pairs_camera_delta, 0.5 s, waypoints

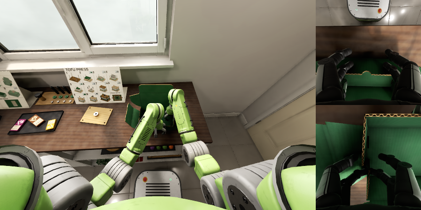R 104 96 830, 0 58 81, -100 2 -2, 46, tips 19 -31 147, 18 31 147, -18 7 139, -18 -7 138. L -14 179 748, 0 59 81, -100 1 -1, 78, tips 19 47 147, 18 -47 146, -18 -47 146, -18 47 146. Base. Head 0 54. Camera 771, 0 -59 -81

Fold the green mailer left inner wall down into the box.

R: position x=+0 y=+2 z=+2 rotation rx=-0.4 ry=+0.0 rz=-0.1 grip=-39 thumb thumb_x=+0 thumb_y=+23 thumb_z=-2 index index_x=+0 index_y=-19 index_z=-5 middle middle_x=+0 middle_y=-15 middle_z=-8 ring ring_x=+0 ring_y=+15 ring_z=-7 | L: position x=+0 y=-1 z=+2 rotation rx=-0.1 ry=-0.2 rz=-0.1 grip=+1 thumb thumb_x=+0 thumb_y=+0 thumb_z=+0 index index_x=+0 index_y=+0 index_z=+0 middle middle_x=+0 middle_y=-1 middle_z=+0 ring ring_x=+0 ring_y=-1 ring_z=+0 | base forward=+0 left=+0 turn_left=+0.0
